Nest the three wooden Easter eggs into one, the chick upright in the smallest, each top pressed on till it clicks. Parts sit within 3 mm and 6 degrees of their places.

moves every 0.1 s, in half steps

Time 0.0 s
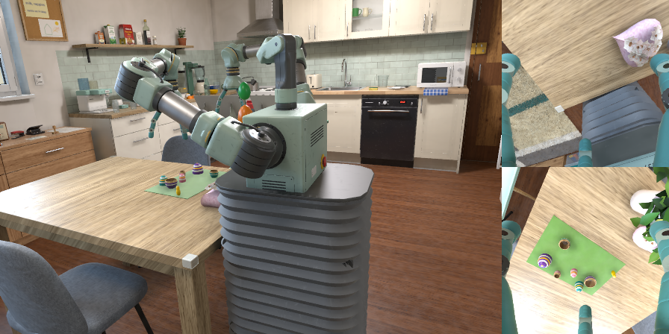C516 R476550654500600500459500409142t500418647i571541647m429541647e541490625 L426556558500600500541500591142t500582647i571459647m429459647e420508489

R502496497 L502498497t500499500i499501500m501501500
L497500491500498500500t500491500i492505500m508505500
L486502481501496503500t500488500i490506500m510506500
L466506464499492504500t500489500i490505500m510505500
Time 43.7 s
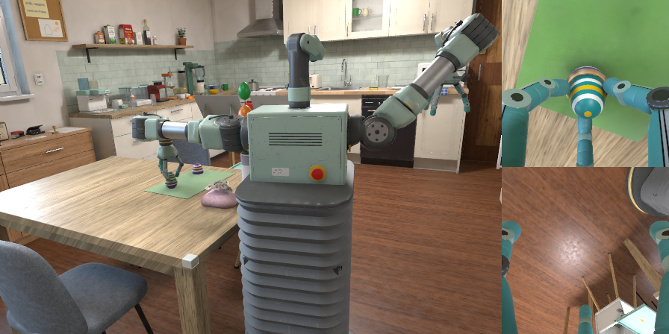C516 R668550574500600500404500528142t500418647i571541647m429541647e649490506 L396621640500600502590499544044t500531646i524486646m473484647e397552569

L512420518507508504500t500509500
L520418535509512508500t500505500
L527434554511514509500e523470541
L538460577510516511500e538466563
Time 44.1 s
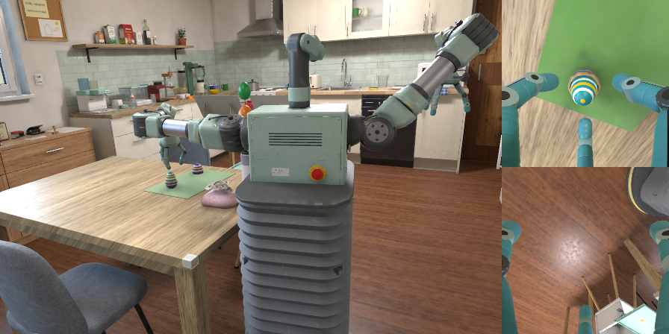C516 R668550574500600500404500528142t500418647i571541647m429541647e649490506 L399607647496600507593501538067t500541646i536479646m464479647e399549572

L546484594511516512500e550470578
L551506605511518512500e561478585
L553518606514518511500
L552524608514518511500
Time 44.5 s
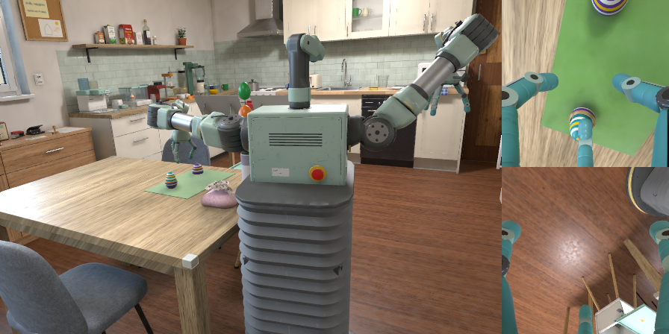C516 R668550574500600500404500528142t500418647i571541647m429541647e649491506 L408607666490598515596506527067t500541646i536479646m464479647e409544587

L553524606514516511500
L549524601512516510500
L544522591513516509500
L533516570512514508500
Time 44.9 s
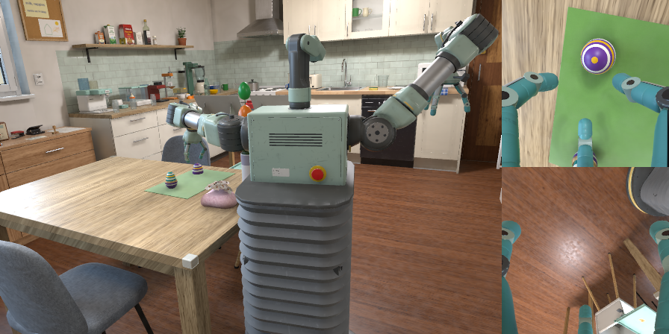C516 R668550574500600500404500528142t500418647i571541647m429541647e649491506 L417612686486596524598510517067t500541646i536479646m464479647e424547602

L522510543510512507500
L510502518507508504500
L502500504505504503500
hold
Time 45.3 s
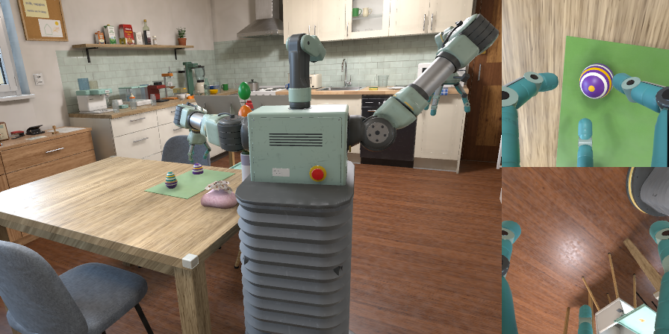C516 R668550574500600500404500528142t500418647i571541647m429541647e649490506 L420614692484594529598513512067t500541646i536479646m464479647e428549605

hold
hold
hold
hold
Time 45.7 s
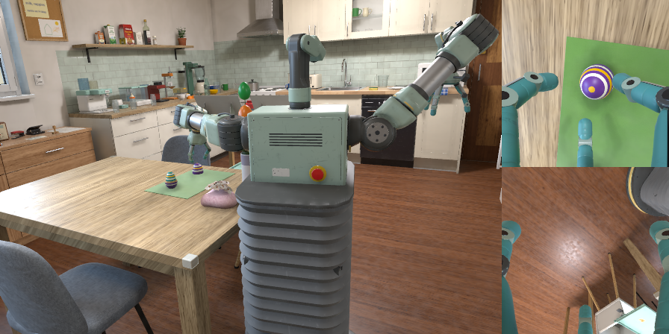C516 R669550574500600500404500528142t500418647i571541647m429541647e649491506 L420614692484594529598513512067t500541646i536479646m464479647e428549605

hold
L499496494
hold
hold
hold
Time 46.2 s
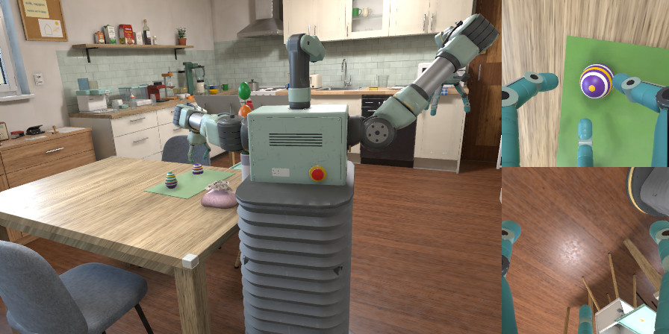C516 R668550574500600500404500528142t500418647i571541647m429541647e649491506 L420614692484594529598513512067t500541646i536479646m464479647e428549604

L501512498
L501528498
L499546497
L499552497
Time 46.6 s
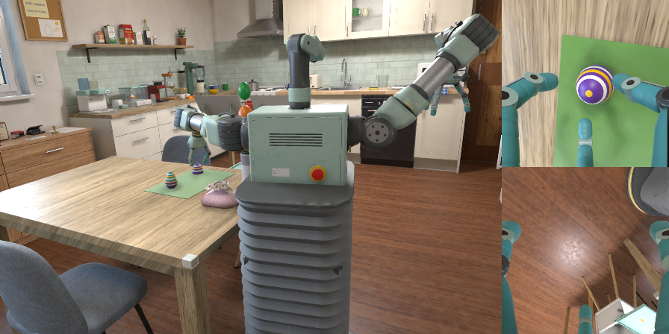C516 R668550574500600500404500528142t500418647i571541647m429541647e649491506 L420619692484594529598513512067t500541646i536479646m464479647e428552605

L502552497
L502544497
L502532497
L499522497
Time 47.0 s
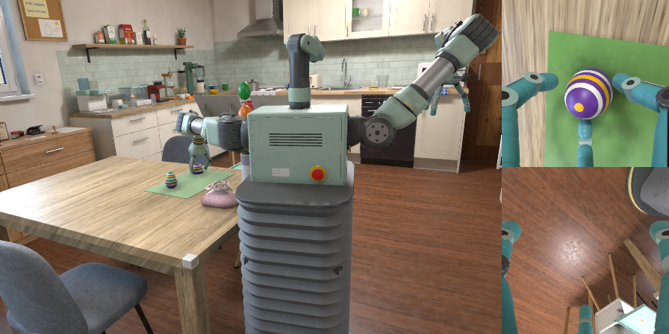C516 R668550574500600500404500528142t500418647i571541647m429541647e649491506 L420629692484594529598513512067t500541646i536479646m464479647e429557606

hold
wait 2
Lt500496500i497502500m504502500
Li496502500m504503500
Lt500496500i496502500m504503500
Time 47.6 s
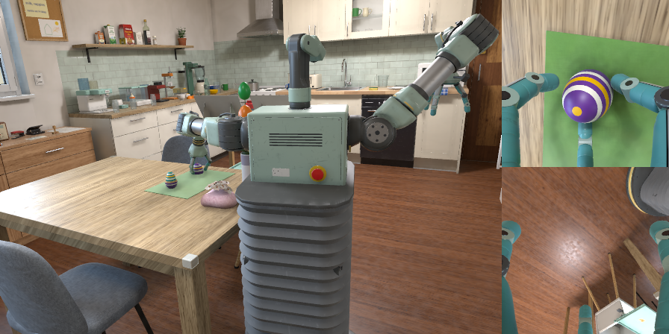C516 R668550574500600500404500528142t500418647i571541647m429541647e649491506 L420630692484594529598513512063t500539646i534480646m466480647e430558606

Lt500496500i496502500m504503500
Lt500496500i496503500m504502500
Lt500496500i496503500m505502500
Lt500499500i496502500m501501500
